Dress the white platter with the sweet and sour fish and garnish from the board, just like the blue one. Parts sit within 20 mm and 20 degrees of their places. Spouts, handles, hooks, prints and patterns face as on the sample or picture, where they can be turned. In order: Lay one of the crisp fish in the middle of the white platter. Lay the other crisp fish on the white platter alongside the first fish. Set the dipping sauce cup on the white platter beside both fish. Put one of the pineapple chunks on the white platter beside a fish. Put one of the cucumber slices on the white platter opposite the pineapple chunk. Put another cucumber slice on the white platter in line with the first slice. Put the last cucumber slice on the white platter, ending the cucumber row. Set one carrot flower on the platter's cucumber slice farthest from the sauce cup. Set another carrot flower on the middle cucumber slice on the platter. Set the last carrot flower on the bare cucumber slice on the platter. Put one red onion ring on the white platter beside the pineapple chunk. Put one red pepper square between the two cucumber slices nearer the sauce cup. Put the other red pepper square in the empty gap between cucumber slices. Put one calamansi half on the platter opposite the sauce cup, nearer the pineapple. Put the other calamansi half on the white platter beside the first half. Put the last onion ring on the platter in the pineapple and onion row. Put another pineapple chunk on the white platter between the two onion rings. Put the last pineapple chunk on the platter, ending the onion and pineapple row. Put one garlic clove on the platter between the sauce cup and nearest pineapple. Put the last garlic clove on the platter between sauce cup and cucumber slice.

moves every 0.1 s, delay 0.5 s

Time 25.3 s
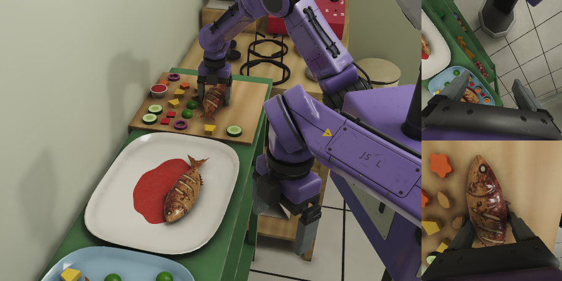C538 R502710570500600500598500478074e543602519 L529651382500600500556500417094e589606325

R481490459500539500508
R482496460500540500500
R482498461500540500500e487505461
R483499461500540500500e488507461
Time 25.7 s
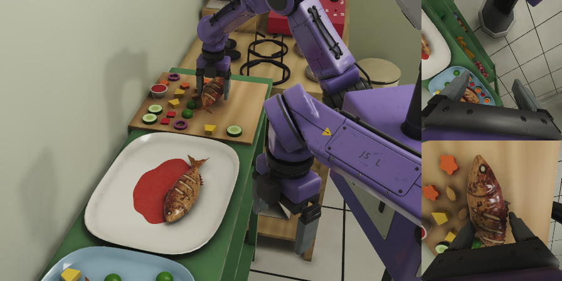C538 R501702567500600500596500473072e544599513 L529651383500600500556500417094e589606325

R483499461500541500500e490508463
R483499461499541500500e492508465
R483500461499540500500
R482499462499540500500
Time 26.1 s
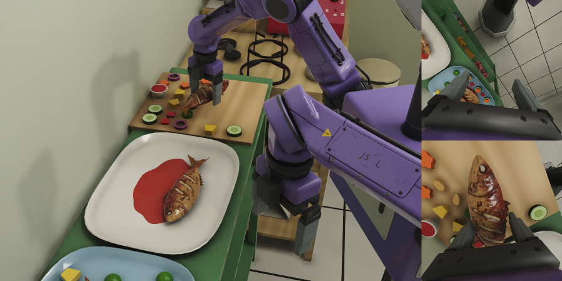C538 R494697551500600500571500430072e540598495 L529651382500600500556500417094e589606325

R482499462500541500500
R482499461500541500500
R483500461500541500500e502505479
R483500461500540500500e506500489
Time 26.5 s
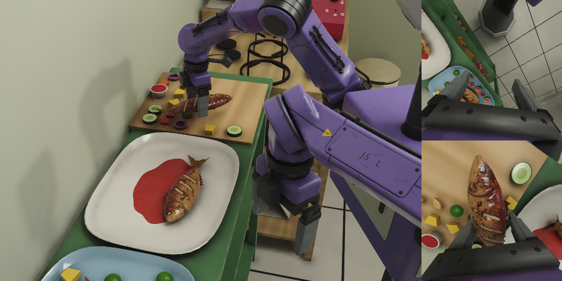C538 R489697539500600500535500406072e538600485 L529651382500600500556500417094e589606325

R483499462499541500500e507496498
R483499462499541500500e507494501
R483499462500541500500e505495503
R483499461500541500500e503497501
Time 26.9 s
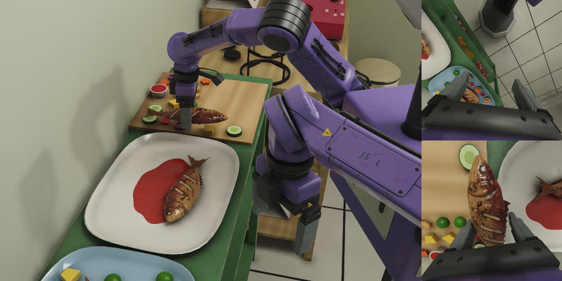C538 R483697526500600500486500401072e537603474 L529651382500600500556500417094e589605325

R482499461500541500500e502500498
R482499461500541501500e500501498
R483500461500540500500e498501501
R483501461500540500500e496503499
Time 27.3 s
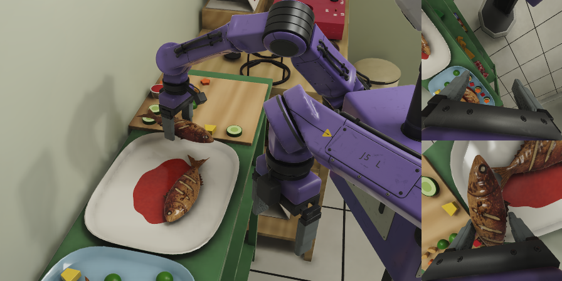C538 R477697512500600500441500419072e539603471 L529651382500600500556500417094e589606325

R482502461499541500500e494505499
R482507460499539501500e491508498
R480514457500533501500e487512497
R483523463500524500500e485515498
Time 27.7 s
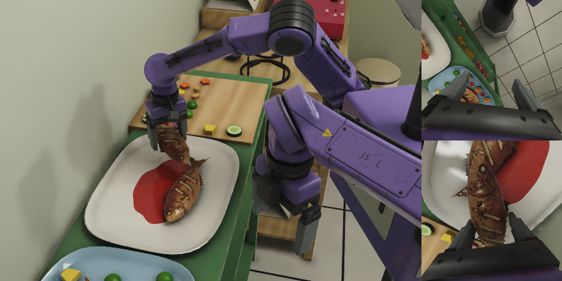C538 R471697498500600500410501457072e540603471 L529651382500600500556500417094e589606325

R490530477500513500500
R496531491
R500526499
R501517501
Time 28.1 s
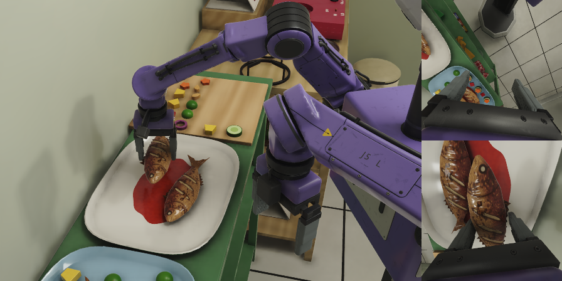C538 R464699483500600500400500510072e537605470 L529651382500600500556500417094e589606325

hold
hold
R500500500
R500500500
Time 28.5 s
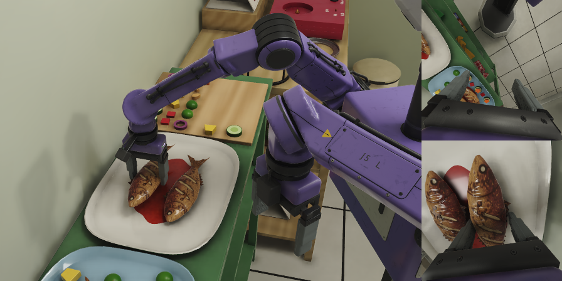C538 R461708474501600500403501526072e532610469 L529651382500600500556500417094e589606325

hold
R500500500500501500510
hold
R500500500500500500500
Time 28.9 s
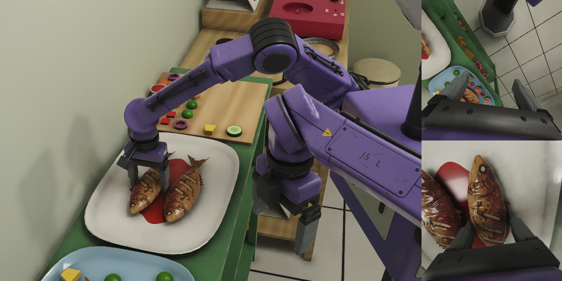C538 R461712475500600500403500526072e531612469 L529651382500600500556500417094e589606325

hold
R500496500
R500488500
R501477502
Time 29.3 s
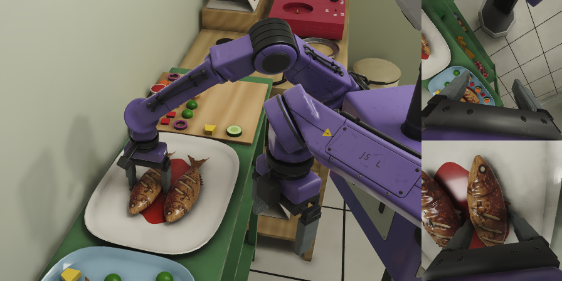C538 R461712475500600500403500526082e531612469 L529651382500600500556500417094e589606325

R501467507
R500465521500495501500
R499471540501487502500
R499481557501479504500
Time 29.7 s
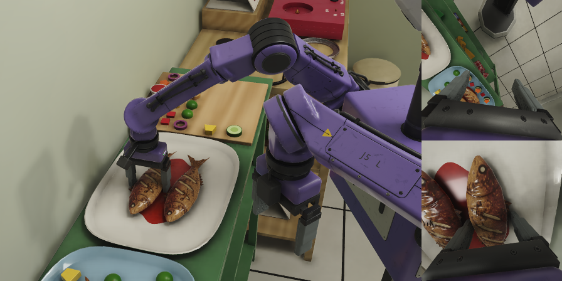C538 R460711475500600500403500526082e531611469 L529651382500600500556500417094e589606325

R498491565502473505500
R498496568503470505500
R498499568504468505500
R498499568505468505500
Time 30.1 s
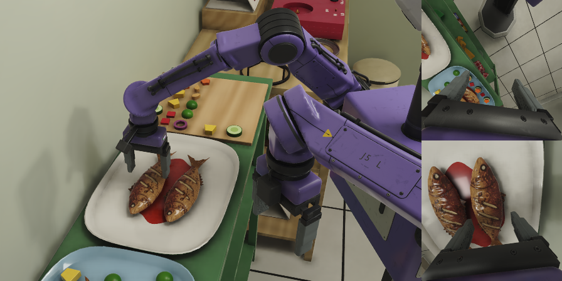C538 R460701479499600500403499523082e534607471 L529651382500600500556500417094e589606325

R498499567505468506500
R498500568506468506500
R498500568507468505500
R498500568507468505500
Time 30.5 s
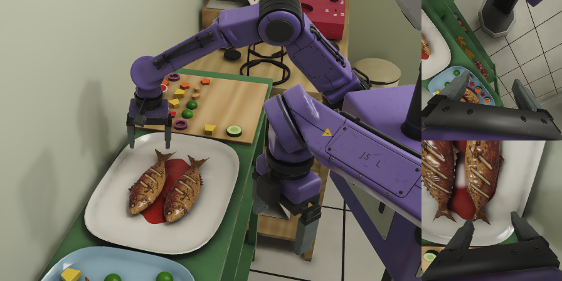C538 R459698501493600501401494491082e535603483 L529651382500600500556500417094e589606325

R499500568508469505500
R498499568508469505500
R498499568509469504500
R498500567510469504500
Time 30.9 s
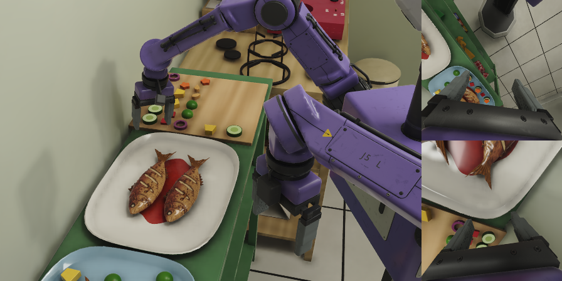C538 R458697528485599503415489449082e536602504 L529651382500600500556500417094e589606325

R499501566510470504500
R499503560509474504500
R499504553507480503500
R499505541505488502500
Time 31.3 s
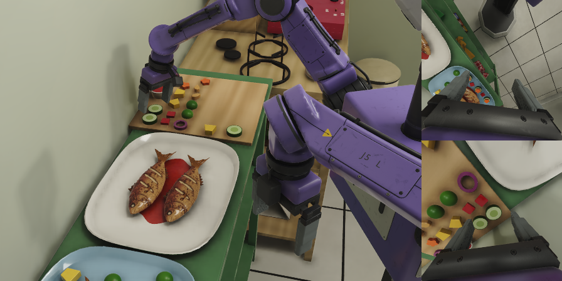C538 R457697549478598505437490423082e538605517 L529651382500600500556500417094e589606325

R499506530503494501500
R499506518
R499504509501499500500
hold
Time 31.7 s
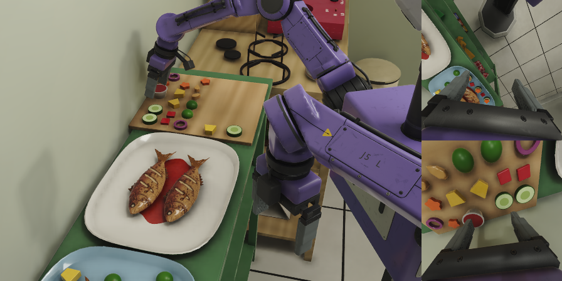C538 R456698573471596506471497404082e542615535 L529651382500600500556500417094e589606325

hold
hold
R501505500500500500484
R501511501
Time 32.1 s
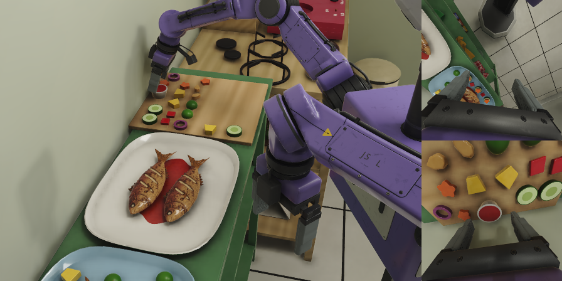C538 R456700581470595507476499403082e542619539 L529651382500600500556500417094e589606325

R501517502
R500519502
R500517501
R501514500
hold
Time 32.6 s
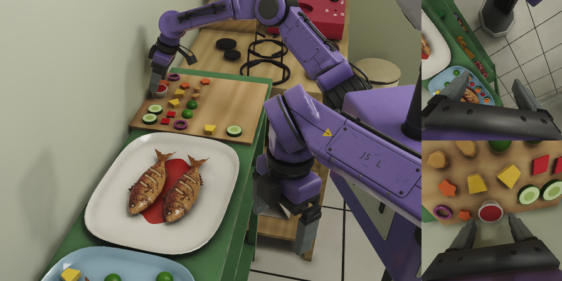C538 R456702582470595507476500403066e541620540 L529651382500600500556500417094e589606325

hold
R500500500
hold
hold
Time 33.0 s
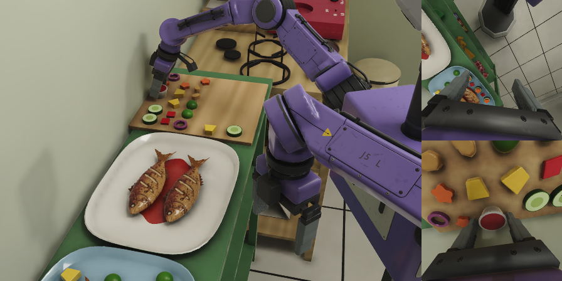C538 R456707583470595507476500403066e540623540 L529651382500600500556500417094e589606325

R500500500500500500497
hold
R500500500500500500497
hold
R500500500500500500497
hold
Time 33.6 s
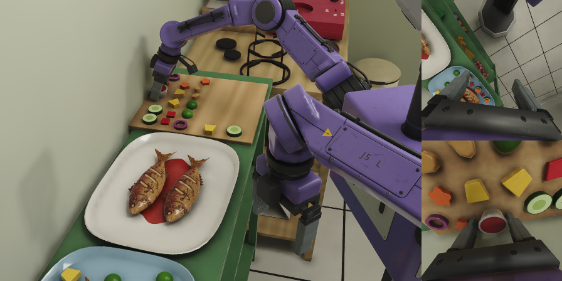C538 R456709582470595507476500403066e540623541 L529651382500600500556500417094e589606325

R500500499500500500497
hold
hold
R500499500
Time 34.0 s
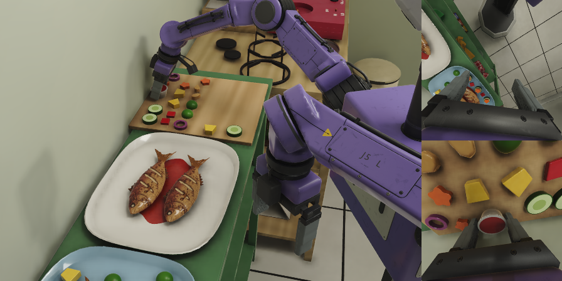C538 R456709583470595507476500403057e540623541 L529651382500600500556500417094e589606325

hold
hold
R500496500
R500489500
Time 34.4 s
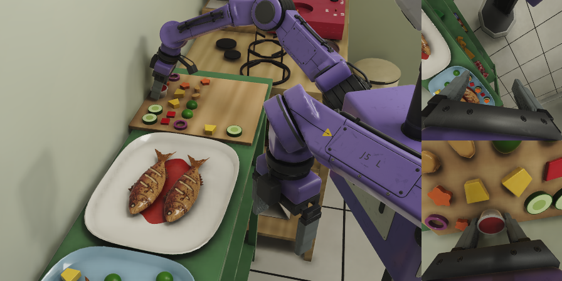C538 R456709582470595507476500403055e540623541 L529651382500600500556500417094e589606325

R500480495
R501472485
R501471470500498500500
R501475453500495500500
R501483440500493499500
R502491434500491499500
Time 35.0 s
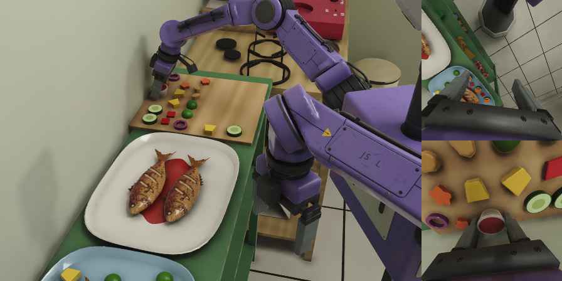C538 R456708582470595507476500403055e540623541 L529651382500600500556500417094e589606325

R501496432500489499500
R501499432500489499500
R501500432500489499500e503484479
R502500431499489499500
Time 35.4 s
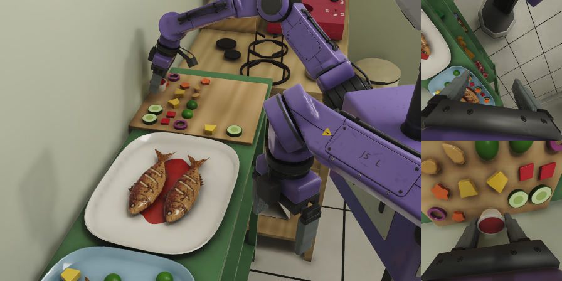C538 R456698574470595506478500402055e543615536 L529651382500600500556500417094e589606325

R502499431499488499500
R502500431499488499500
R501500432500489499500
R501500432499489500500
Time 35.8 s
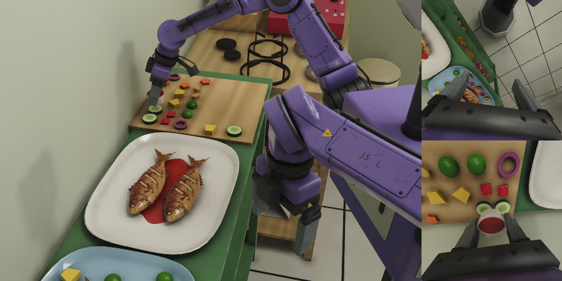C538 R457696548470595503492501400055e545604525 L529651382500600500556500417094e589606325

R501500432499489500500
R502500432499488500500
R502499432500489500500
R501499432500489500500
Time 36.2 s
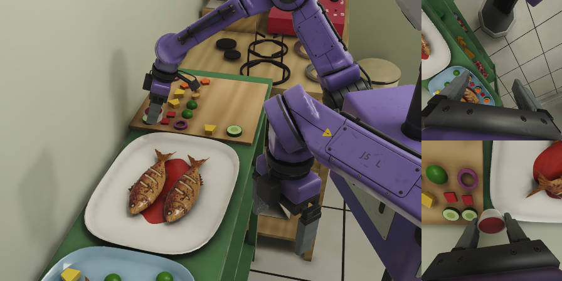C538 R458696527471596499504500400055e546601519 L529651382500600500556500417094e589606325

R501500431499489500500
R501500431499489500500
R501499432499489501500
R501499432499488501500
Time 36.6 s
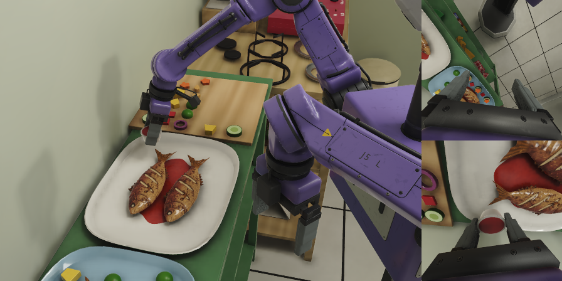C538 R459696503471596495517500401055e545598510 L529651382500600500556500417094e589606325

R501501432499488501500
R502504432499489501500
R501508435499490501500
R501515440499492501500
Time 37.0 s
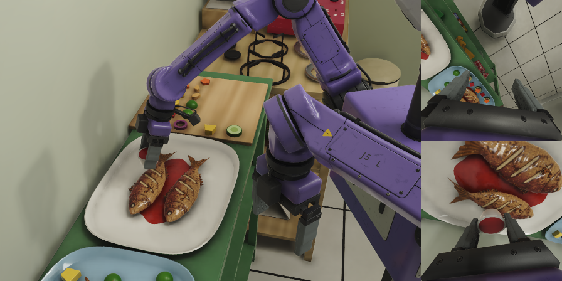C538 R459696479472596491530500405055e543597500 L529651382500600500556500417094e589606325

R501523452
R501529468499497500500
R500529483
R500524494
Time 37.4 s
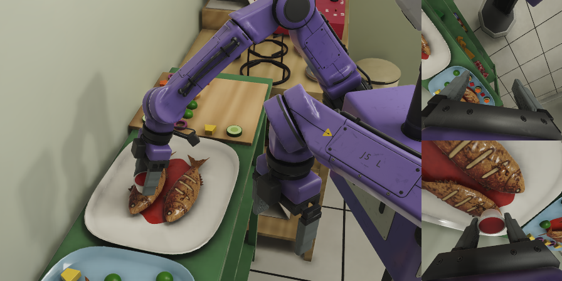C538 R460697455473595487543500410055e540598489 L529651382500600500556500417094e589606325

R500516499500500501500
hold
hold
hold
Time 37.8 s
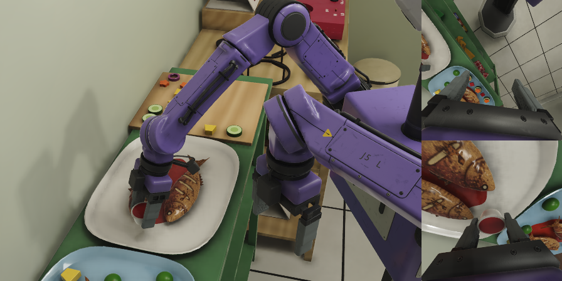C538 R461705436474595485550500413055e534605478 L529651382500600500556500417094e589606325

hold
hold
hold
R500500500500500500508
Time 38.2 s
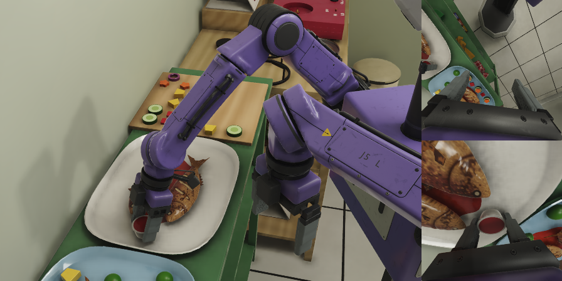C538 R461710435473595485550500413055e533606476 L529651382500600500556500417094e589606325

hold
R500499500
R500493500
R500486501
R503476507
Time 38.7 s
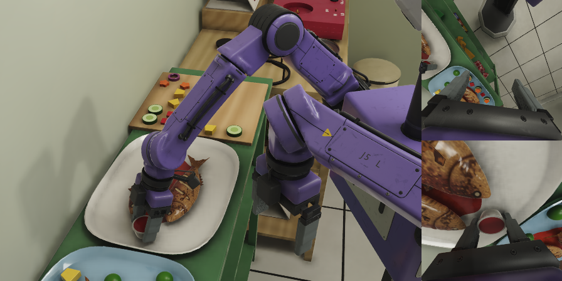C538 R461710435473595485550500413063e533606476 L529651382500600500556500417094e589606325

R506471515500501499500
R513473531500505497500
R519480545500508495500
R523489556499511494500
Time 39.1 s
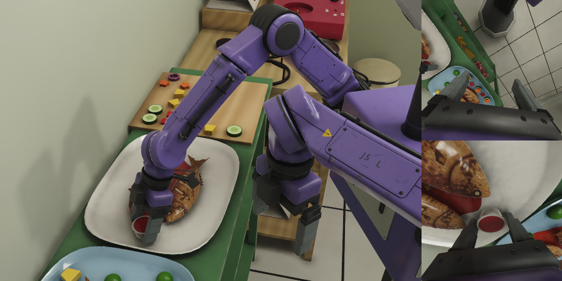C538 R461709435473595485550500413063e534605477 L529651382500600500556500417094e589606325

R525495560500512493500
R525498561500513493500
R526500560501514492500
R526501560501514492500e518492529
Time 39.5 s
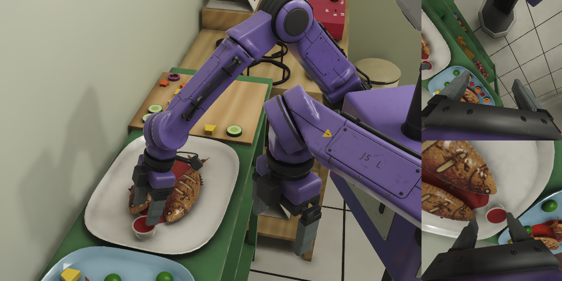C538 R464699444475596486546499411063e540599484 L529651382500600500556500417094e589606325

R526501561501514492500e517493527
R525501562501514493500e518494525
R525501562502514493500e518495520
R526501561502514493500
